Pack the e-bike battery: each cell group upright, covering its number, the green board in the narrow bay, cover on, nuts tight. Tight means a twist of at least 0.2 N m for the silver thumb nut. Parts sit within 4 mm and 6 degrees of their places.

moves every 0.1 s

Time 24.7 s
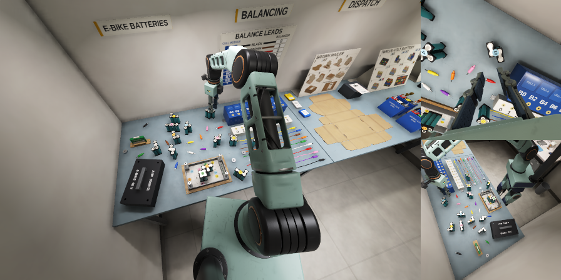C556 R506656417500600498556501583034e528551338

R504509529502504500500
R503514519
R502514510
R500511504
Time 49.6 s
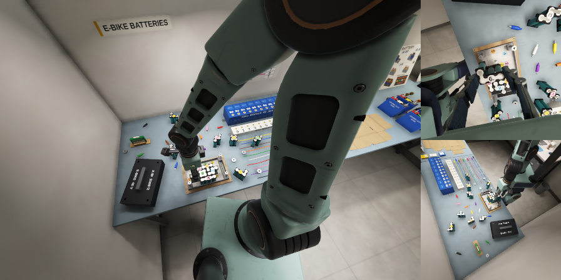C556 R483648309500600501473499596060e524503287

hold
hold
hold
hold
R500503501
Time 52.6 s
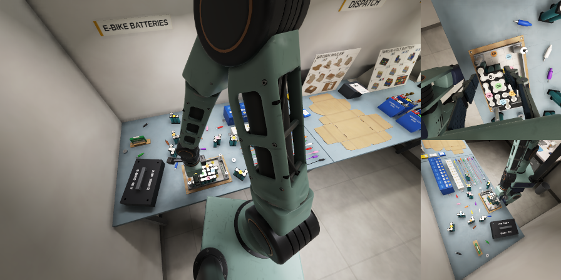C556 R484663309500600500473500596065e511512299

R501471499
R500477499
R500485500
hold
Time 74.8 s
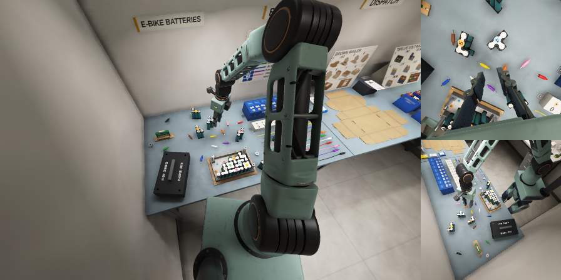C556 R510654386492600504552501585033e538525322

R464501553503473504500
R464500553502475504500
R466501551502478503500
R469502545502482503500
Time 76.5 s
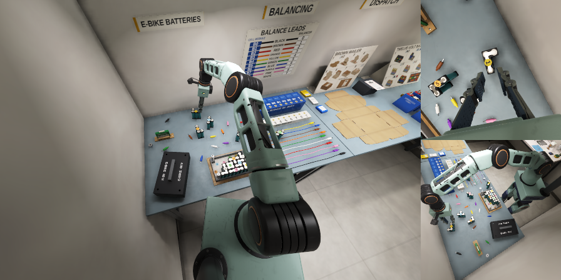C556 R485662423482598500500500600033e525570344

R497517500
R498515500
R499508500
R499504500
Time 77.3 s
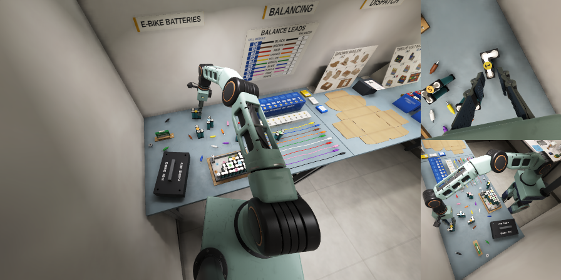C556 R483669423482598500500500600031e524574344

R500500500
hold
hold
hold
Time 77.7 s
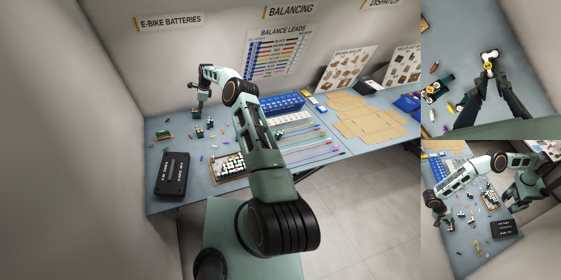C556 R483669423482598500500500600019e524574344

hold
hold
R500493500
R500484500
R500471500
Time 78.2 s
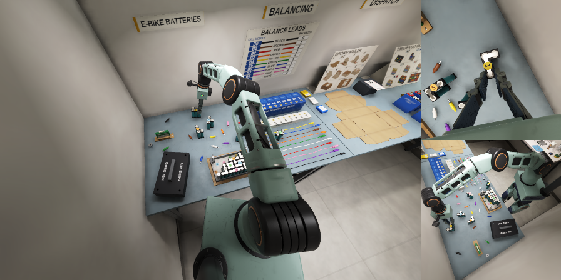C556 R483666423483598500500500600019e524572344

R500462499
R501457499
R502460496500501500500
R508469488500507500500
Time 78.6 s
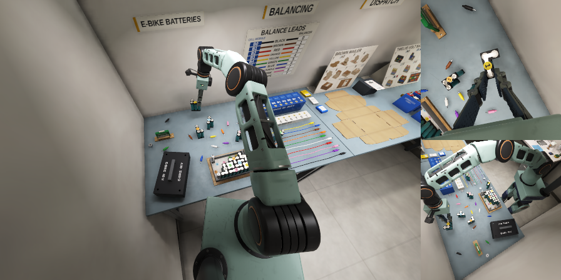C556 R484648422483598501502500600019e526561342

R514480477500515500500
R520489468500526501500
R524495462499534501500
R525499460499539500500
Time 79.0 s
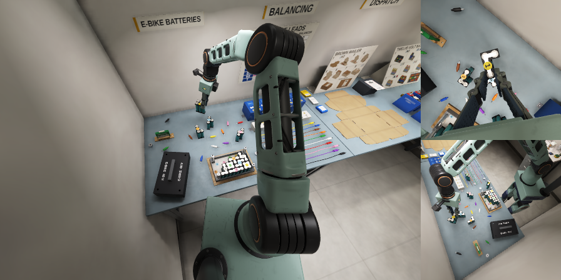C556 R493644408484598509543499590019e534537331

R523500462499540500500
R522500463498541500500
R522500465498541500500
R521500466499542500500
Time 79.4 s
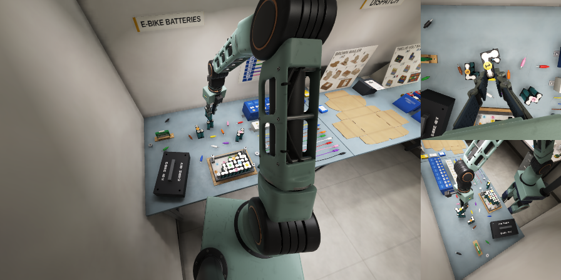C556 R503644392492598516588500548019e530521318

R519500468499541500500
R520499468499542500500
R520499469500541500500
R520500468500542500500
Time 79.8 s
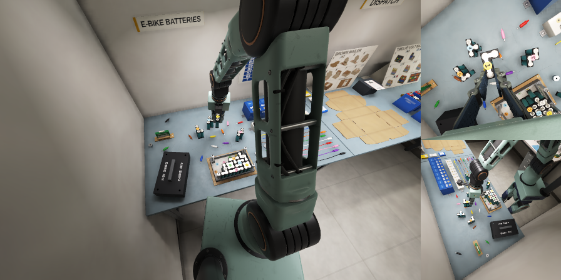C556 R511644380501598518600500494019e523513306

R520500467499542500500
R521500466499542500500
R522499465500541500500
R523499463500540500500
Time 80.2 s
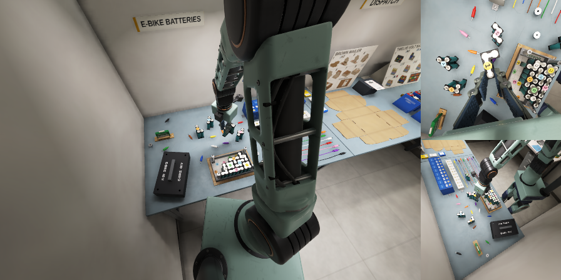C556 R520644365511598514577500436019e517509297

R524500462499538500500
R522501466499533499500
R518502470500527499500
R513504478500518499500
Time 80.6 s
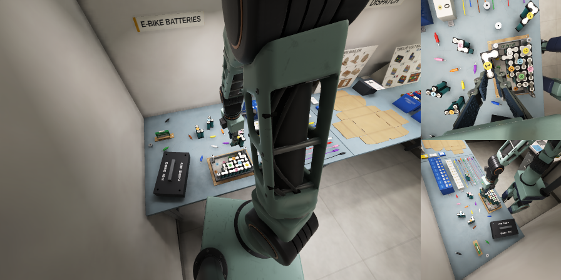C556 R530645349516598506534500406019e515506291

R511507484500511500500
R507509490499506500500
R504509494
R501506498500500499500
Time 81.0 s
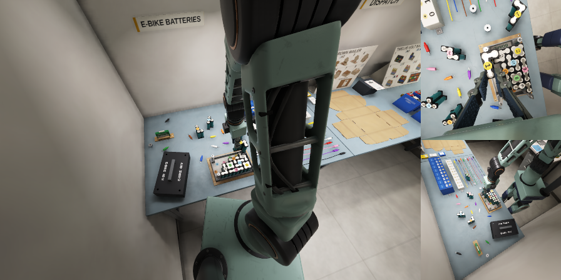C556 R533648345517599504526499404019e515507292

hold
hold
hold
hold
R501503501
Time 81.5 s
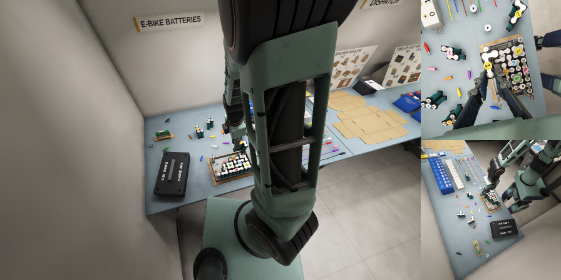C556 R533649345517598504526500404019e514507292

R501508501
R501512501
R501514501
R500517499
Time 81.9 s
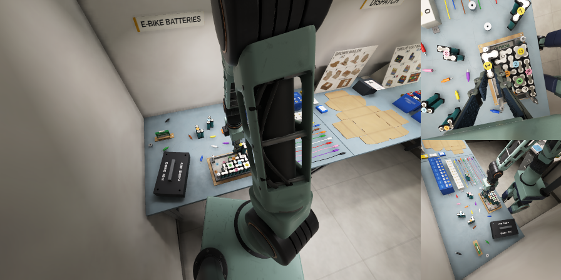C556 R533655345517598504526499404019e513510297

R500518499
R500517499
R500513499
R499511499
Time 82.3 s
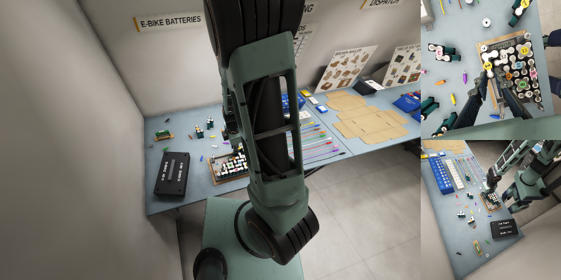C556 R533662345517598504526499404019e511514303

R500510499
R500511500
R500512500
R500510500
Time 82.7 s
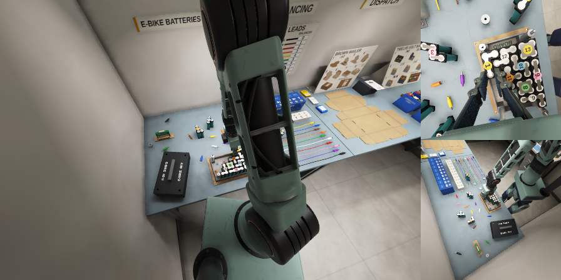C556 R533666345517598504526499404019e510517307

R500506500
R500503500
hold
hold
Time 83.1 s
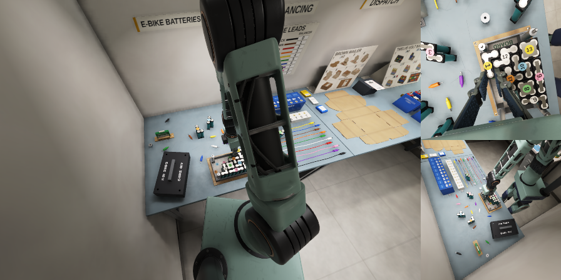C556 R533668345517598504526500404019e510519309

R500500500500500500510
R500500500500500500505
hold
hold
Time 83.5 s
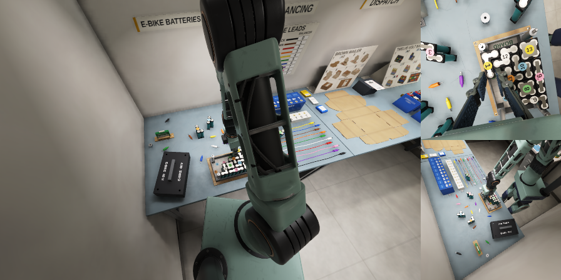C556 R533668345517598504526500404024e510519309

hold
hold
R500493500
R500485500
R502476500500499501500
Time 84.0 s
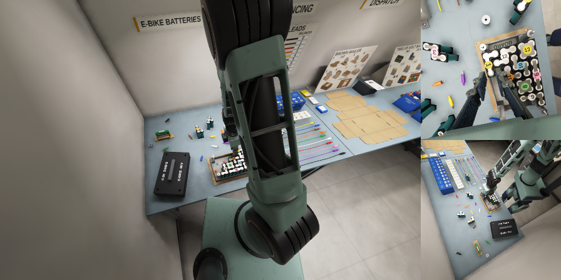C556 R533664345517598504527500404024e510516306

R506470502500497501509
R518474508499493501500
R532482514499489502500
R545492520498486503500
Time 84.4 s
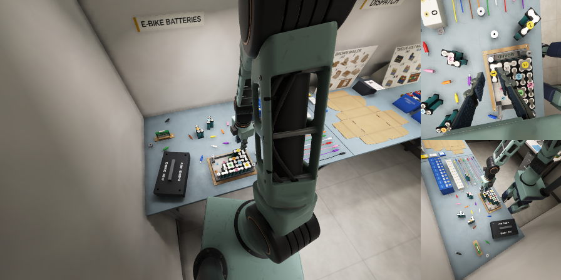C556 R543654349513599505539500408033e520510300

R552498523498483503500
R554501524498481503500
R554501524498480504500
R555501524498480504500
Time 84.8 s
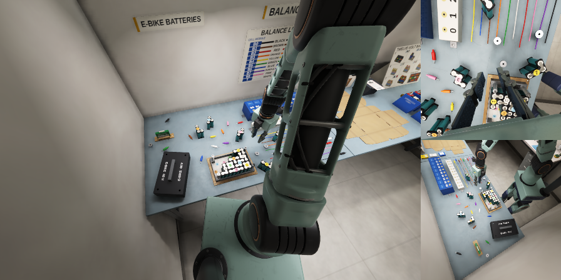C556 R563654358507600505560499420033e541513307

R556501524498480503500
R555501524497481502500
R551501522497483502500
R545502519498486502500
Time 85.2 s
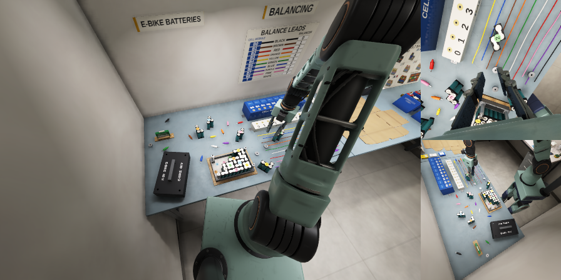C556 R587655369501600501580500441033e559521313

R539504516499490501500
R528510513500494500500
R519515509500497500500
R510514505
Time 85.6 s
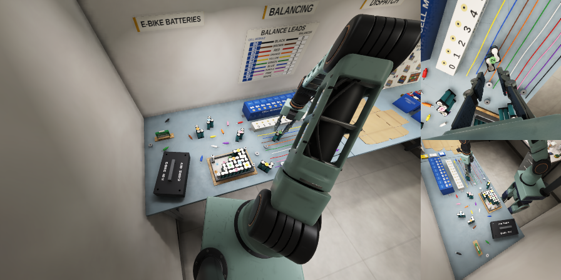C556 R601659374499600499586500450033e569530318

R503511501501500499500
R499506500
hold
R500500500
hold
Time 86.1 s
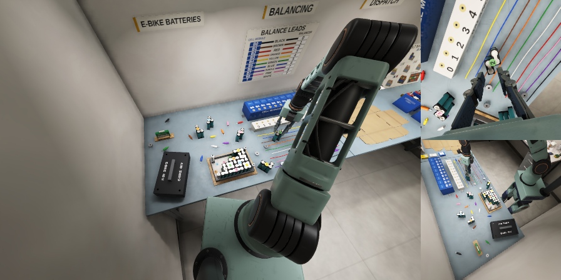C556 R601662375500600500586500450033e569531319

hold
R500504500
R500509500
R500514500
R500516500
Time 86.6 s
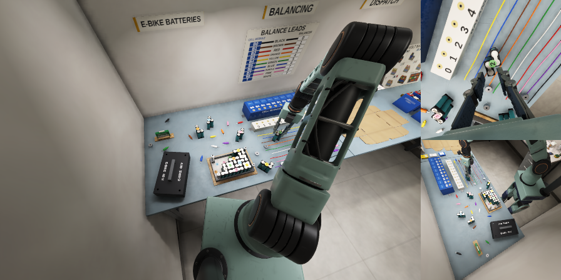C556 R601665375500600500586500450033e570533321

R500513499
R500508500
R500504500
hold
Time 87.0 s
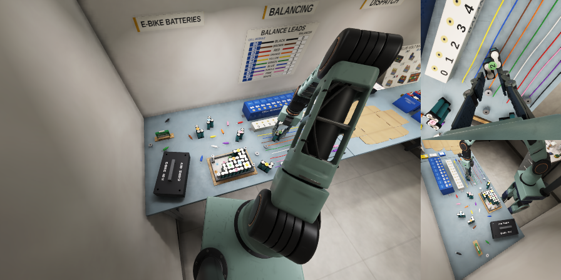C556 R601669375500600500586500450033e571535322

hold
R500500500500500500476
R500500500
hold
hold
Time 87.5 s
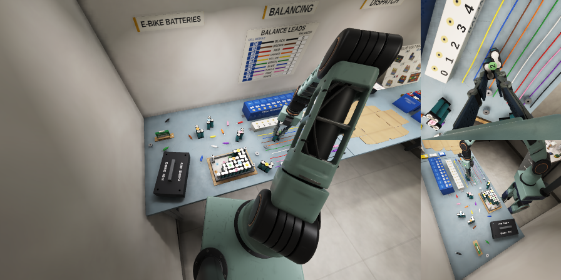C556 R601669375500600500586500450020e571535322

hold
hold
hold
hold
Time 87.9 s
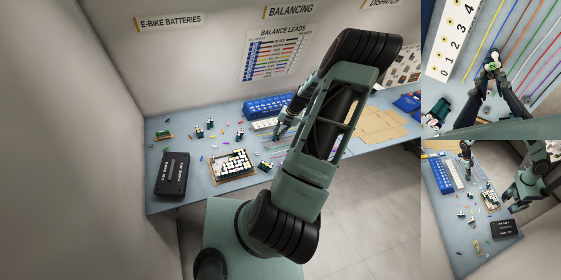C556 R601669375500600500586500450019e571536322

R500492500
R500483500
R500470500
R500459499
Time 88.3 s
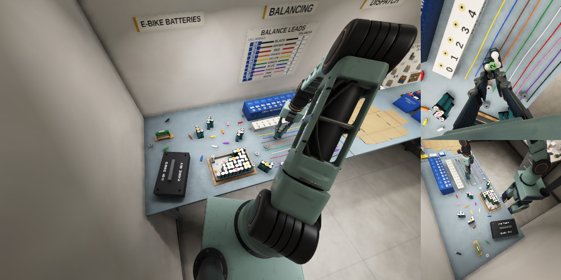C556 R601660374500600500586500450019e569531319

R498456499
R493461497
R478472491500504500500
R463482485500508500500
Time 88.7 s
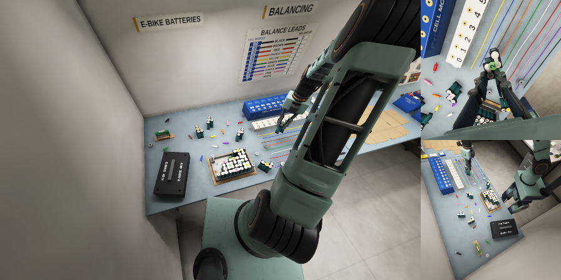C556 R594645372500600500584500446019e563521312

R450491479500513500500
R443497477499516500500
R441500476499518500500
R441500475499520500500
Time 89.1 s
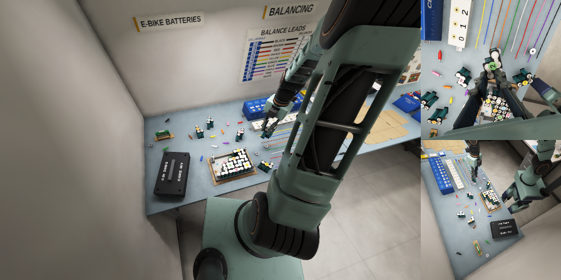C556 R570644362501600500568499427019e550512305

R441500475500521501500
R443499476500520501500
R442499476499520501500
R443500476499518500500
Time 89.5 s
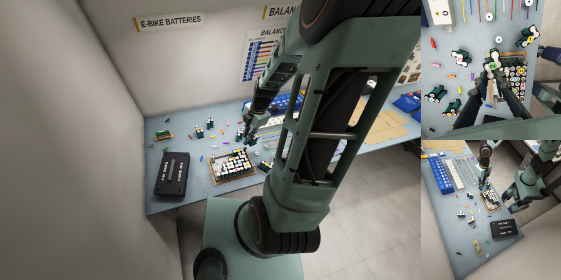C556 R544644351500600500543499410019e537506297

R448500478500515500500
R455501481500512501500
R466504486500508501500
R476507490499506501500
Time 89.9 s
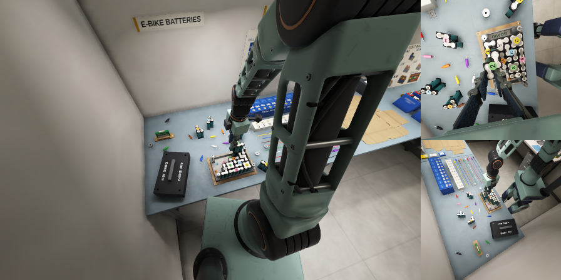C556 R527645344501600500529500404019e528504292

R486509495
R493509498
R498506499
hold
